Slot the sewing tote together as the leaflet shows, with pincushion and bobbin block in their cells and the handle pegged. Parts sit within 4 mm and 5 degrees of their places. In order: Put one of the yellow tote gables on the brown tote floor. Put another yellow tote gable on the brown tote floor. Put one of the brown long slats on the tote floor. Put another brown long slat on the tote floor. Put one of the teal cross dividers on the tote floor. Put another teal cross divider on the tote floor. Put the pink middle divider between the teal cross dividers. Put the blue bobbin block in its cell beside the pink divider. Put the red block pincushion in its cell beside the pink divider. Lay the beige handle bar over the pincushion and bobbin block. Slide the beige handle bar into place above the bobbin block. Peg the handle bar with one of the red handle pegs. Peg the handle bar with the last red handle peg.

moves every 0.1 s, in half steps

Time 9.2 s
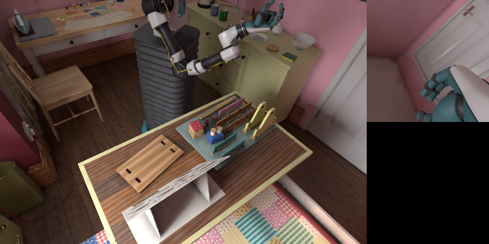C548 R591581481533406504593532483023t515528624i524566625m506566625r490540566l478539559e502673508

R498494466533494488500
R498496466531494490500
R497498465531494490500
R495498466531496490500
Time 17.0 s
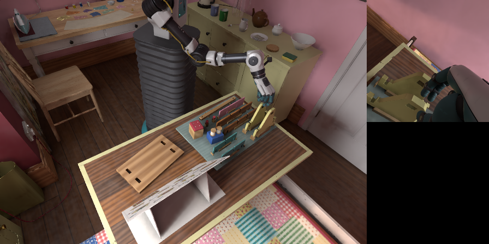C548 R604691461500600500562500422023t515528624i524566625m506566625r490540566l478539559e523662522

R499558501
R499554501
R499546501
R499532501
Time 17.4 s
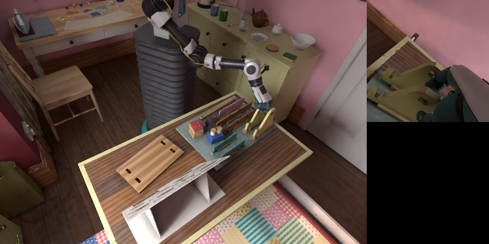C548 R604702461500600500562500422023t515528624i524566625m506566625r490540566l478539559e521664522

R500516503
R498504504
hold
hold
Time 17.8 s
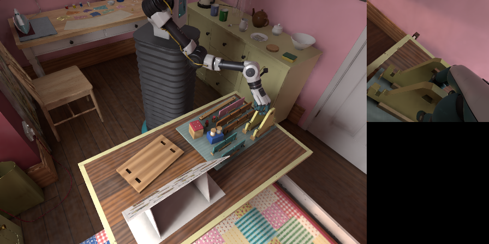C548 R604705461500600500562500422023t515528624i524566625m506566625r490540566l478539559e521664522

hold
Rt502515499i498491500m498489500
hold
Ri498489498m499489498
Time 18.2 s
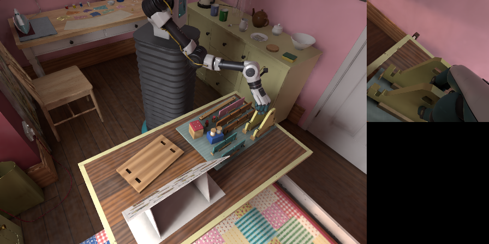C548 R604705461500600500562500422009t516536625i522560626m504559626r490540566l478539559e521664522

Rt501512498i498486496m500488496
Rt502518494i498486495m500486493
Rt503526491m501487494
Rt503530488
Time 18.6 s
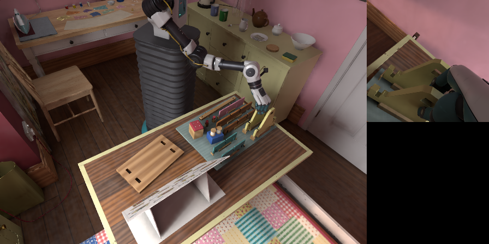C548 R604705461500600500562500422007t515535626i520557625m504557626r490540566l478539559e521664522

Rt504532486
Rt504534485m500488494
hold
hold
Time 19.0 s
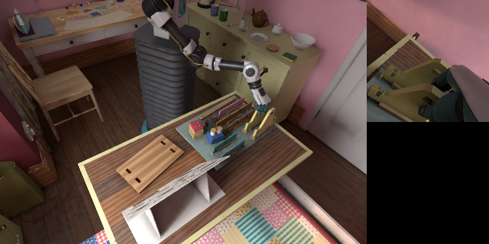C548 R604705461500600500562500422006t515537625i520558626m503558627r490540566l478539559e521664522

hold
hold
R499474501
R499448501500502500500
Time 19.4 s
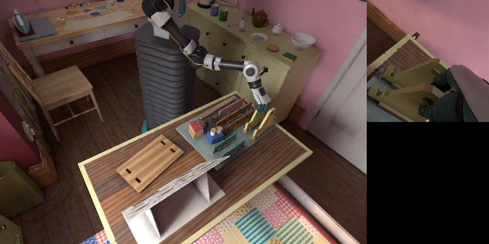C548 R604702461500600500562500422006t515537625i520559626m503558627r490540566l478539559e521664522

R501428501
R500432503
R498456504
hold
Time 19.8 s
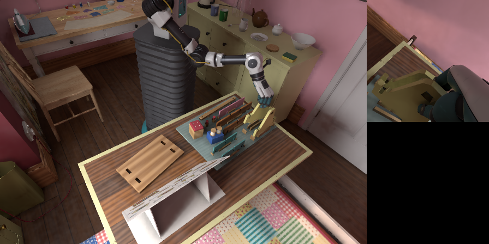C548 R604692461500600500562500421006t517539625i520561626m503558626r490540566l478539559e523662522

R500494503
hold
hold
R499466501
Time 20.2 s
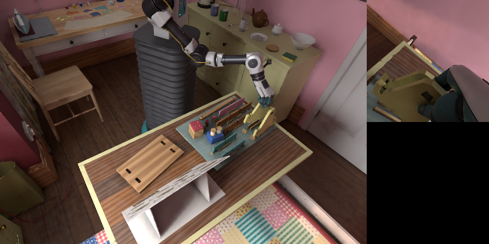C548 R604692461500600500562500421006t517539625i520561626m503558626r490540566l478539559e523662522

R496434501
R482408495501492499500
R461408490501482499500
R440428480501472499500
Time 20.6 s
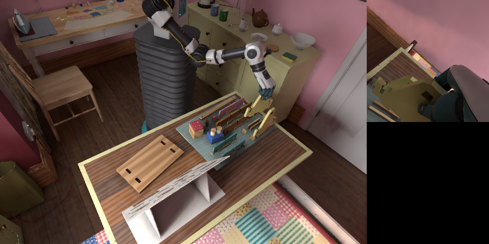C548 R600676459501600500567500426006t517539625i520561626m503558626r490540566l478539559e524661519

R423454474500466500500
R415476471501462501500
R415484471501460499500
R416488472501460499500
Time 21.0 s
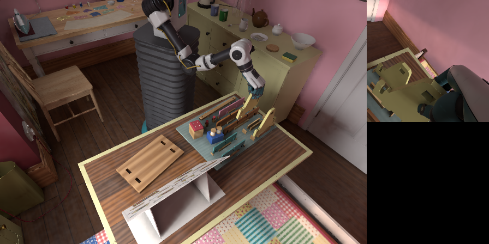C548 R583671453501600501584499446006t517539625i520561626m503558626r490540566l478539559e513666508

R414490473501460499500
R414488473501458499500
R413488472503458500500
R415488471503460500500
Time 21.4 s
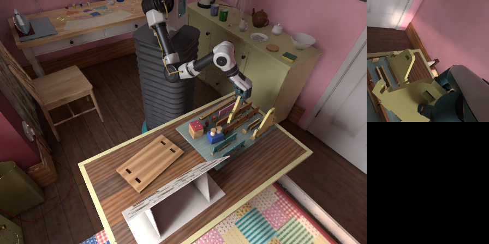C548 R567670447501600501596499471006t517539625i520561626m503558626r490540566l478539559e492668491

R415490471501460499500
R414492473501460499500
R414494473504460499500
R414500473504460499500
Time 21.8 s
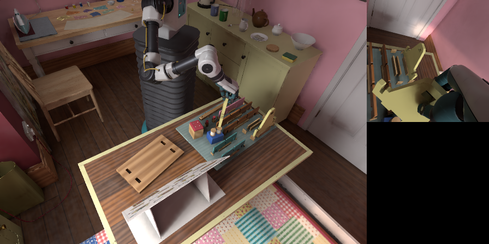C548 R550669441501600503600499499006t517539625i520561626m503558626r490540566l478539559e465658473

R415506471504460499500
R416514472503460497500
R415518471501460499500
R416522469501462499500
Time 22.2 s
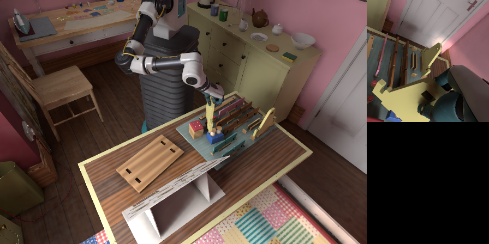C548 R533673436501600504597498526006t517539625i520561626m503558626r490540566l478539559e442637464

R416526469501462499500
R416530469503462497500
R416530469501460499500
R415530471501460499500
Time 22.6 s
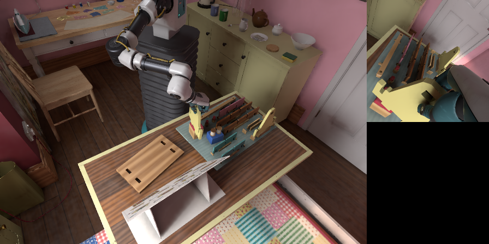C548 R517679429501600505586496551006t517539625i520561626m503558626r490540566l478539559e436623462

R414530473501460499500
R414530473503460500500
R416532472501460501500
R417534473500460500500
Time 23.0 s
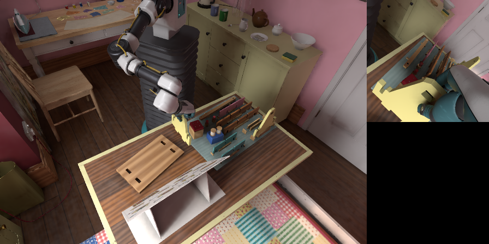C548 R500686423501600506570495572006t517539625i520561626m503558626r490540566l478539559e437626462

R419536475500460500500
R428542479500464500500
R442548486501472501500
R468550495500484503500
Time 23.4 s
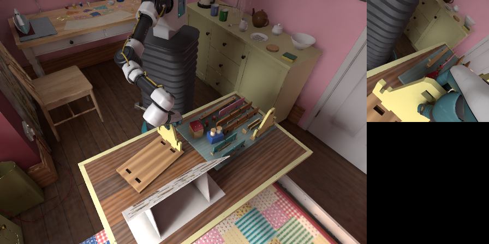C548 R487695418501600507553494585006t517539625i520561626m503558626r490540566l478539559e442635463

R487544501500492503500
R498528504
hold
hold
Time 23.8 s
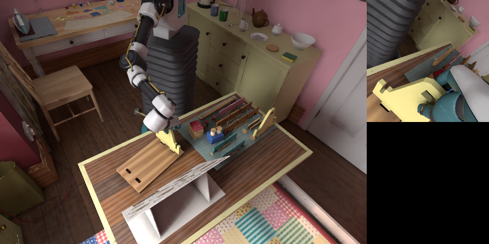C548 R486701418500600507551494586006t518539625i520561626m503558626r490540566l478539559e447640464

R501494504
hold
hold
R500500503500498500500
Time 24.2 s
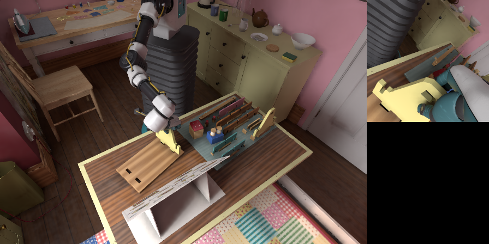C548 R486701418500600507551494586006t518539625i520561626m503558626r490540566l478539559e447640464

R499502501501494499500
R500502503
hold
hold
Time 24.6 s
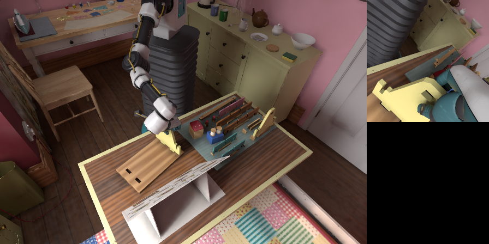C548 R486702418500600508548493587005t518539625i520561626m503558626r490540566l478539559e450641464

hold
hold
hold
R500494506
R498494507
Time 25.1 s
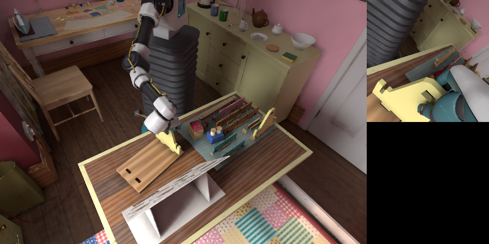C548 R486702418500600508548493587005t518539625i520561626m503558626r490540566l478539559e450641464

hold
hold
hold
hold
R501496504
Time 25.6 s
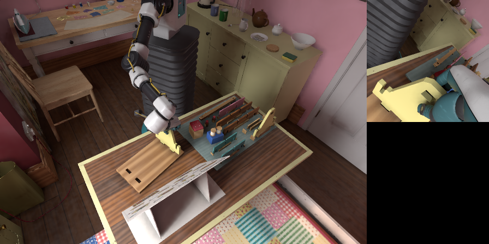C548 R486702418500600508548493587005t518539625i520561626m503558626r490540566l478539559e449641464

R501500504
R501502504
R500504506
R498504504
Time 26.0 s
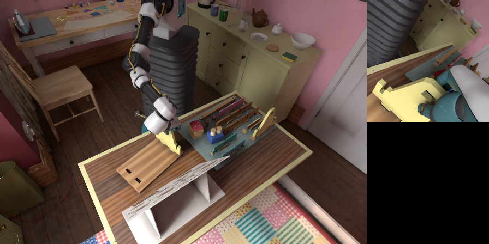C548 R486703418500600508548493587005t518539625i520561626m503558626r490540566l478539559e450641464

R498506504
R498506504
R500506506
R500504506
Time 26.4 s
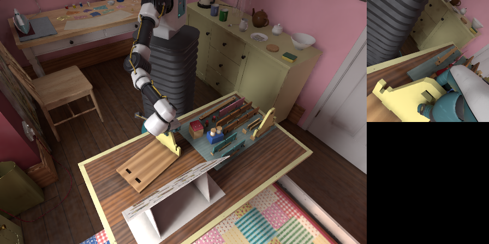C548 R486705418500600508548493587005t518539625i520561626m503558626r490540566l478539559e451642464

R501504504
hold
hold
R500496506
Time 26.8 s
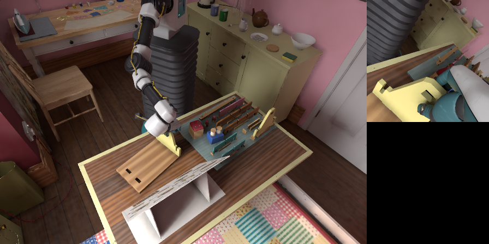C548 R486706418500600508548493587005t518539625i520561626m503558626r490540566l478539559e452643465

hold
hold
hold
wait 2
Rt498503499i500490497m501492497
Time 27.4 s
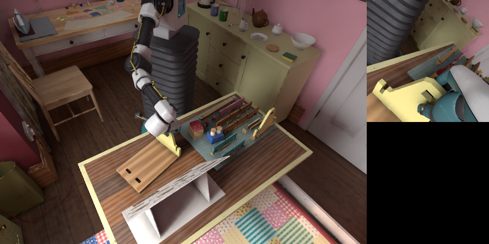C548 R486706418500600508548493587006t518539625i520561626m503557626r490540566l478539559e452643465

R498494504t500501500i500498500m500499500
Rt500499500i500502500m500502500
R500488503t500499499i499505500m499505500
R501464504t500492499i500508499m500508499
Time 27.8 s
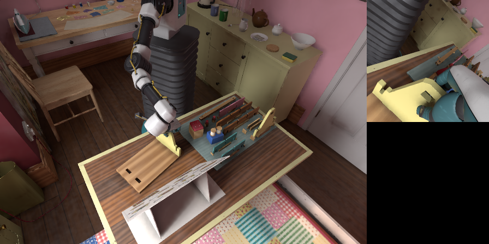C548 R486705418500600508548493587012t518536625i519564626m502561626r490540566l478539559e452643465

R501432504t498489499i502508499m502509499
R504406507500502500500t498493499i503502499m503504499
R514394509500508500500i503497500m503501500
R539406515500518500500m502499500
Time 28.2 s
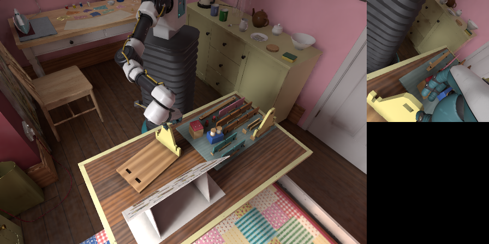C548 R488687419500600507551494586025t516527624i523567626m505567625r490540566l478539559e443634462

R564430522500530500500t499501500i501498500
R583462527501538501500
R590482525500540500500
R591496524500540500500
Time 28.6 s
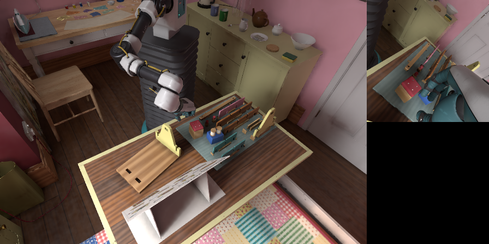C548 R502681423500600507568494573023t515528624i523566626m506566625r490540566l478539559e440628462

R590498525499540501500
R590500525499540501500
R590500525497542500500
R590502525497540500500
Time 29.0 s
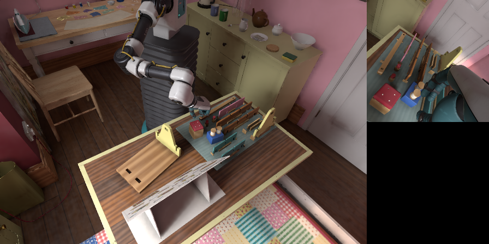C548 R522681428501600506587496548023t515528624i523566626m506566625r490540566l478539559e442634463

R590500525497540500500
R591500524497540500500
R588500524497540500500
R588500524499540501500
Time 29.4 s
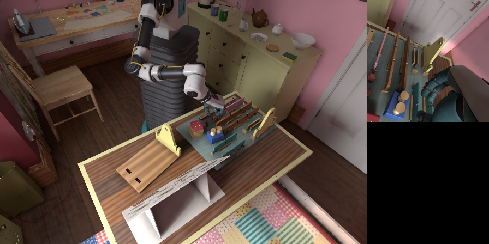C548 R539682432502600505597497523023t515528624i523566626m506566625r490540566l478539559e451647467

R590500525499540501500
R591500527499540501500
R590500525497540500500
R588498524496540501500
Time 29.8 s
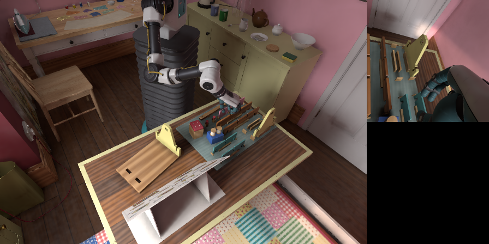C548 R557682436503600504600498496023t515528624i523566626m506566625r490540566l478539559e469661476

R588498524497540503500
R587500525497540503500
R587500525497540503500
R588500527497540503500
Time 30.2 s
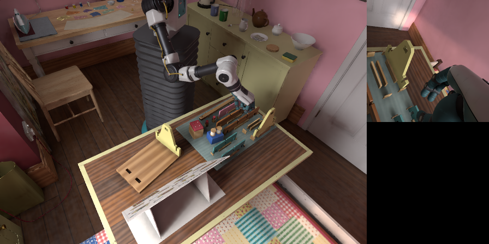C548 R575682440502600503595499468023t515528624i523566626m506566625r490540566l478539559e492667489

R588500527497540503500
R587502525497538503500
R587500525497540503500
R588500527497540503500
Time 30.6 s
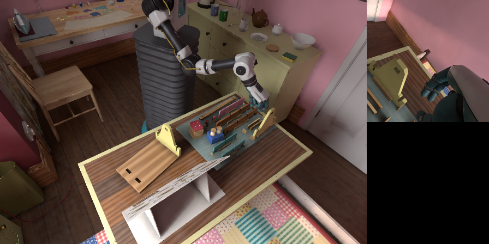C548 R593683445501600502583500444023t515528624i523566626m506566625r490540566l478539559e512664502

R586500527497538503500
R578500525497534503500
R571500523497532503500
R556500519497526500500
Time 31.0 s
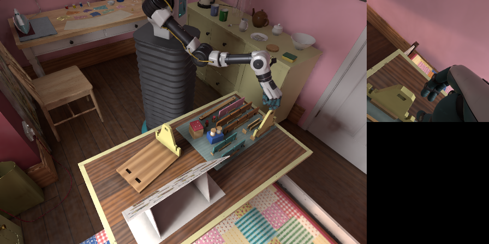C548 R608683449500600501567501426023t515528624i523566626m506566625r490540566l478539559e526654510

R543500514497520500500
R522498509
R507496504499504501500
hold
